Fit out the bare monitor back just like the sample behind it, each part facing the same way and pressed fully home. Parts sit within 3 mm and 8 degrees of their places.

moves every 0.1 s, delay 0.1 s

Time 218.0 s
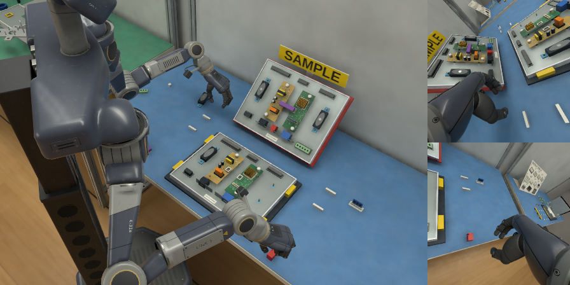C547 R547757388500600500599500514028t515525624i524568625m506569625r490541566l479539559e456708339 L506770561501600499410501544040t515481624i524426625m506425625r490460566l479461560e419734538

L477502548500497500500
L477505547501497500500
L479512542501497500500
L482521535
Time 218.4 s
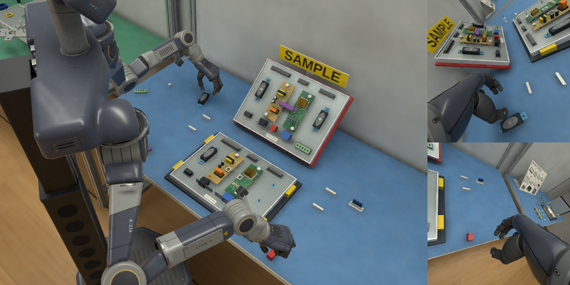C547 R547757388500600500599500514028t515525624i524568625m506569625r490541566l479539559e456708339 L496771582500600500408500540040t515481624i524426625m506425625r490460566l479461560e418730545

L487525523500499500500
L492524513
L496518505501499500500
L499511501
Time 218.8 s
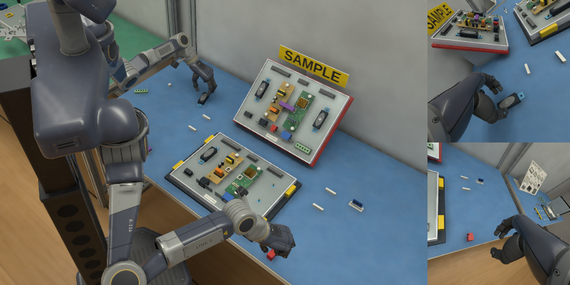C547 R547757388500600500599500514028t515525624i524568625m506569625r490541566l479539559e456708339 L491782591500600499408500538040t515481624i524426625m506425625r490460566l479461560e418728548

L499505499
L499501500
hold
hold
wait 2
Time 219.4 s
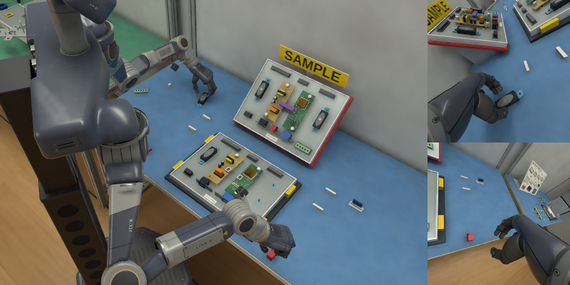C547 R547757388500600500599500514028t515525624i524568625m506569625r490541566l479539559e456708339 L491784592500600500407500538040t515481624i524426625m506425625r490460566l479461560e419728547

L500499498
hold
hold
hold
L499503499
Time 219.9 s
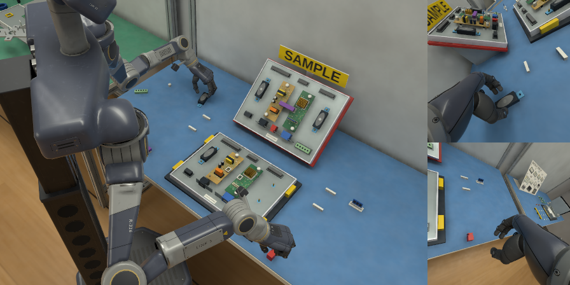C547 R547757388500600500599500514028t515525624i524568625m506569625r490541566l479539559e456708339 L491784591500600500407500538040t515481624i524426625m506425625r490460566l479461560e419728547

L499507500
L499510500
L499512500
L500511499
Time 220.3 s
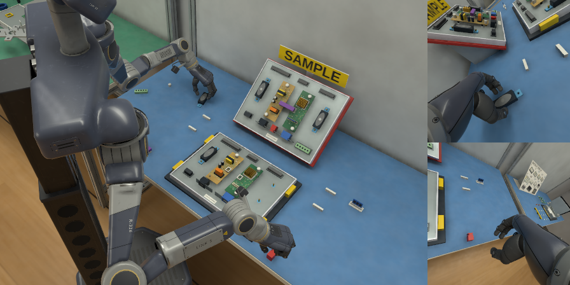C547 R547757388500600500599500514028t515525624i524568625m506569625r490541566l479539559e456708339 L491788591500600500407500538040t515481624i524426625m506425625r490460566l479461560e419728547

L499507499
L499503500
L499501500
hold
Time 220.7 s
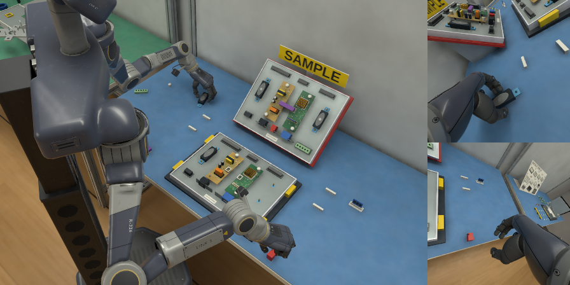C547 R547757388500600500599500514028t515525624i524568625m506569625r490541566l479539559e456708339 L491791591500600500407500538040t515481624i524426625m506425625r490460566l479461560e420728547

Lt500496500i500503500m500504500
Lt500495500i500504500m500505500
Li500504500
Lt500496500i500504500m500505500
Li500504500m500505500
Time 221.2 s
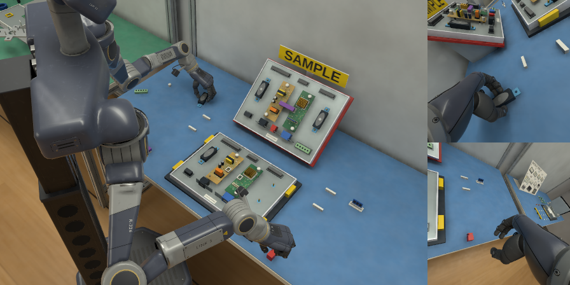C547 R547757388500600500599500514028t515525624i524568625m506569625r490541566l479539559e456708339 L491791591500600500407500538031t515476624i524430625m506430625r490460566l479461560e420728547

Lt499497500i500504500
Lt499497500i500504500m500505500
Lt500501500i500504500m501500500
Lt500499500i499500500m500501500
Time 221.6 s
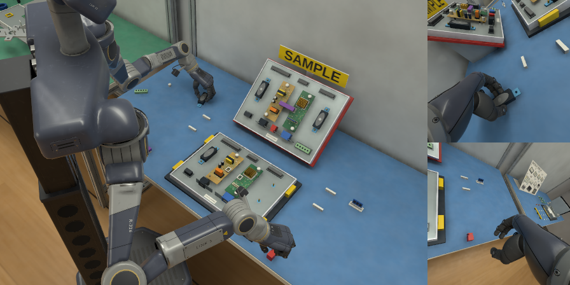C547 R547757388500600500599500514028t515525624i524568625m506569625r490541566l479539559e456708339 L491791591500600500407500538026t515475624i524434625m506434626r490460566l479461560e420728547

Lt501491498i499502499m500504498r500500499l500500499
Lt501482495i499505498m499508497r500500497l501500497
Lt502478494i499509498m500510496
Li499509498r500500497l501499497
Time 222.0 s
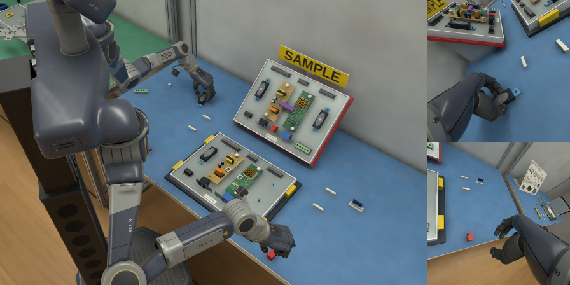C547 R547757388500600500599500514028t515525624i524568625m506569625r490541566l479539559e456708339 L491791591500600500407500538023t515473624i524434625m506435625r490460564l479461558e420728547

Li499510497m500511496r500500497l501499497
Lt501481494r500500497
Lr500500497l500500498
Lt501480494r500500497l500500498
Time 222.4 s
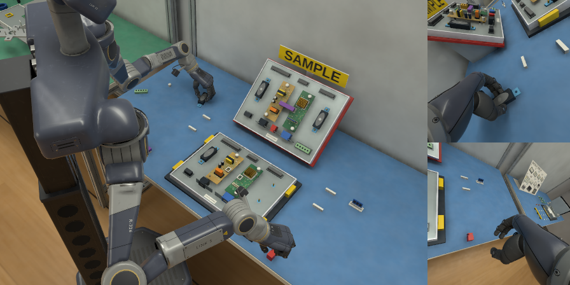C547 R547757388500600500599500514028t515525624i524568625m506569625r490541566l479539559e456708339 L491791591500600500407500538023t515472624i524435625m507435625r490460561l479460555e420728547

L499498500
L499493500r500499497l500499498
L499485499e495498504
L499473498e492499504
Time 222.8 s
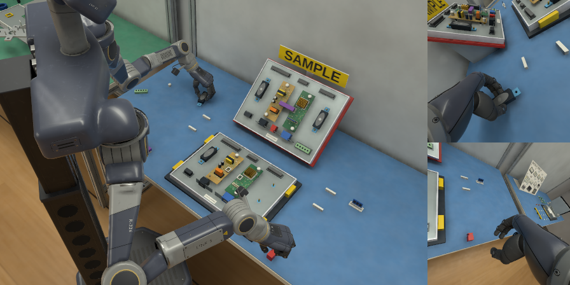C547 R547757388500600500599500514028t515525624i524568625m506569625r490541566l479539559e456708339 L491789591500600500407500538023t515472624i524435625m507435625r490460558l479460552e420728547

L500463495
L502460483500501500500r499499499l500499499
L504464469499502500500
L506476458499503500500
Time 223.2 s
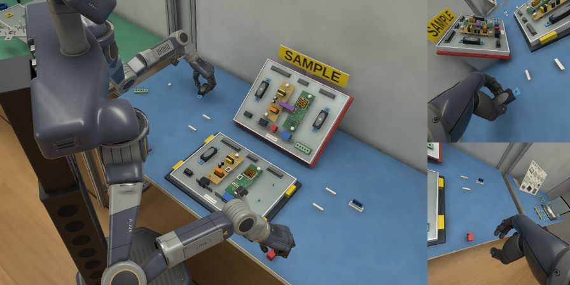C547 R547757388500600500599500514028t515525624i524568625m506569625r490541566l479539559e456708339 L492773586500600500408500539022t515472624i524435625m507435625r490459557l478459551e416729546

L508488451500503500500r500498499
L509495449500503500500
L510498449499503500500
L511500449499503500500e499509481
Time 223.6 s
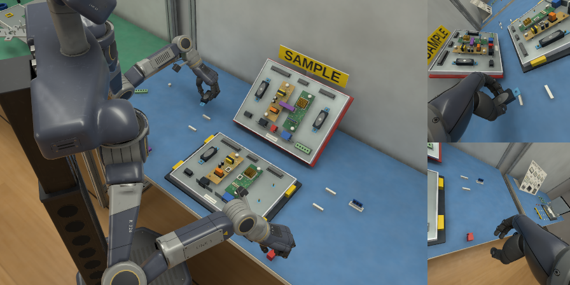C547 R547757388500600500599500514028t515525624i524568625m506569625r490541566l479539559e456708339 L497768565500600500410500543022t515472624i524435625m507435625r490457556l478458551e414735537

L513500449500504500500
L514499450500504500500
L514500450499503500500
L515500451499503500500
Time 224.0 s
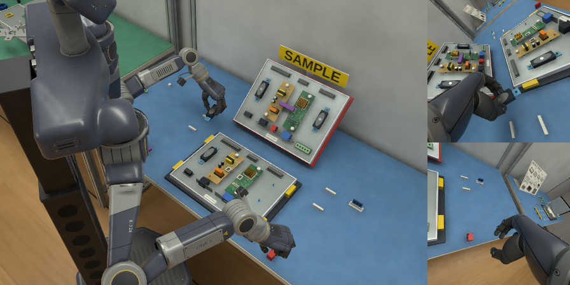C547 R547757388500600500599500514028t515525624i524568625m506569625r490541566l479539559e456708339 L503768542500600500412500547022t515472624i524435625m507435625r490457556l478458551e415739528

L517499451500503499500
L518499452500503499500
L518499452500504500500
L519500453500504500500e515496507
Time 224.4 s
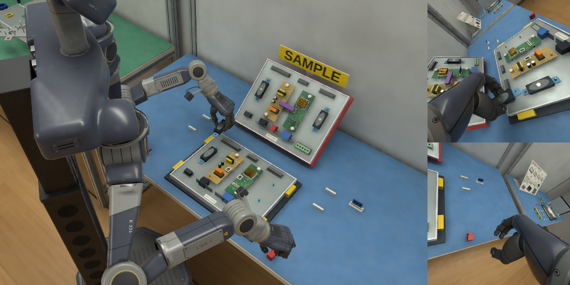C547 R547758388500600500599500514028t515525624i524568625m506569625r490541566l479539559e456708339 L512768520500600500414500552022t515472624i524435625m507435625r490457556l478458551e418740524

L520500453500503499500e519495509
L522499454500503499500
L523499454499503499500
L523499455499503499500
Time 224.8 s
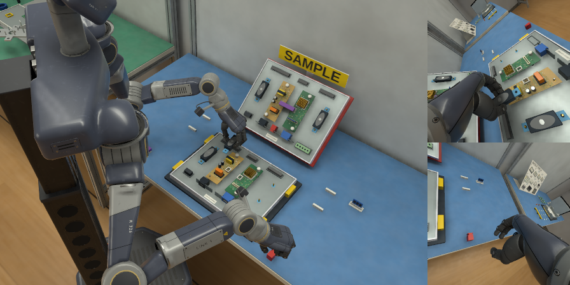C547 R547758388500600500599500514028t515525624i524568625m506569625r490541566l479539559e456708339 L522769499500600500417500556022t515472624i524435625m507435625r490457556l478458551e427738528

L524499456500503499500
L526499456500503499500
L527499457499503500500
L528499458499503499500
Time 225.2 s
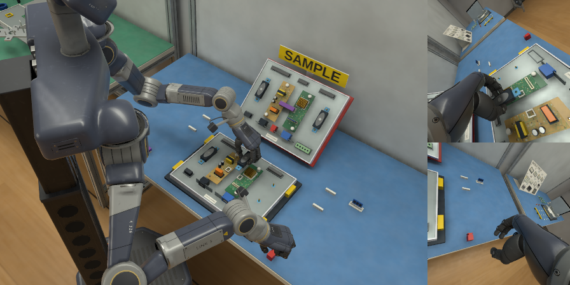C547 R547758387500600500599500514028t515525624i524568625m506569625r490541566l479539559e456708339 L534769479500600500420500560022t515472624i524435625m507435625r490457556l478458551e443733528

L528500459500503499500
L527505462500503499500
L525510467499502499500e530481479
L516516479499501499500
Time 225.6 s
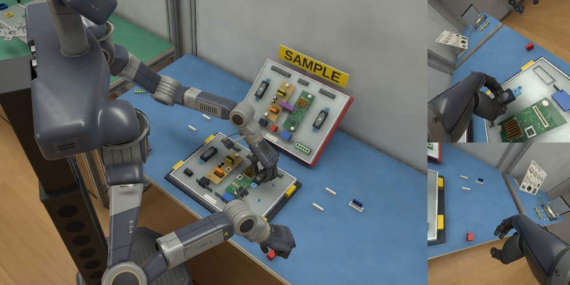C547 R547758387500600500599500514028t515525624i524568625m506569625r490541566l479539559e456708339 L547771461500600500423500564022t515472624i524435625m507435625r490457556l478458551e460725521

L508519491
L502517498
L500511501
hold
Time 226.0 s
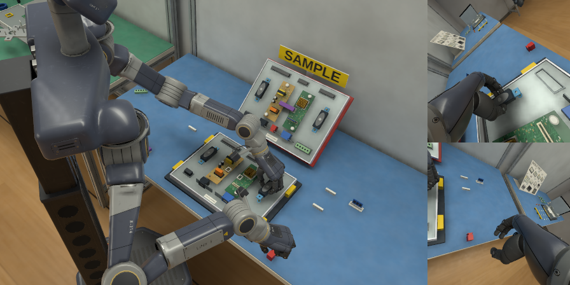C547 R547758387500600500599500514028t515525624i524568625m506569625r490541566l479539559e455708339 L551778457500600500424500565022t515472624i524435625m507435625r490457556l478458551e465722515

hold
hold
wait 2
L498499502
hold
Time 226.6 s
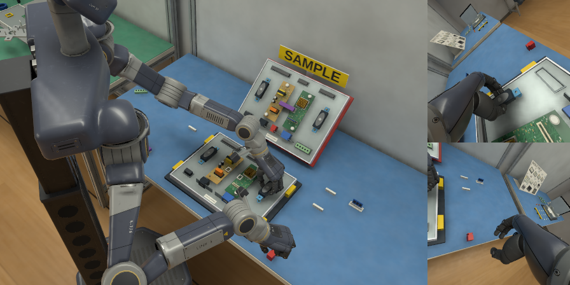C547 R547758387500600500599500514028t515525624i524568625m506569625r490541566l479539559e455708339 L551779457500600500424501564022t515472624i524435625m507435625r490457556l478458551e465722515

hold
hold
L499500501
L499501500501500500500
L499501500
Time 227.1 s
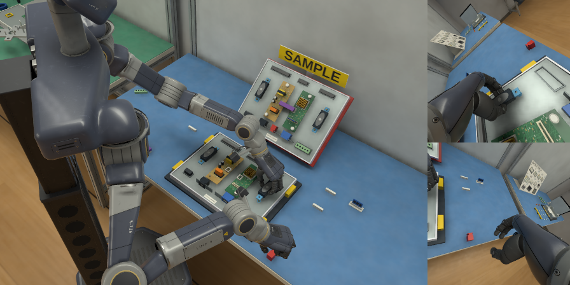C547 R547758387500600500599500514028t515525624i524568625m506569625r490541566l479539559e455708339 L551779457500600500424500564022t515472624i524435625m507435625r490457556l478458551e465722515

L498501500500499499500
L498502500500499499500
L499504501
L499504501
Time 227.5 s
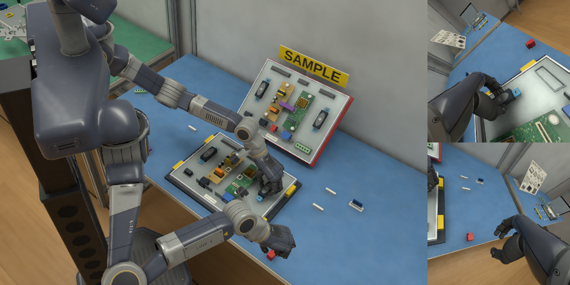C547 R547758387500600500599500514028t515525624i524568625m506569625r490541566l479539559e455708339 L551780457501600501423500564022t515472624i524435625m507435625r490457556l478458551e465723515

L499504500
L499504500
L499504501
L498504501
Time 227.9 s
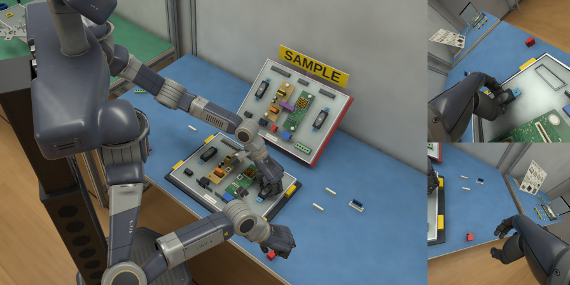C547 R547758387500600500599500514028t515525624i524568625m506569625r490541566l479539559e455708339 L551783457501600501423500564022t515472624i524435625m507435625r490457556l478458551e465723514

L498504501
L499503501
hold
hold
